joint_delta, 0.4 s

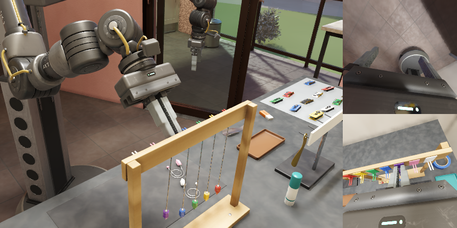R joints 26 24 19 96 -35 -82 46, 630 -551 296, 61 -38 -70, -53 -85 0, 6. L joints 61 44 -85 79 -70 -17 121, 508 377 81, 0 0 -100, 0 -100 0, 110. Torso joints 902. Base. Camera 746 -1027 609, -21 84 -49, 96 26 4

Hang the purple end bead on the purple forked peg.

R500500499500500500500515 B500500500
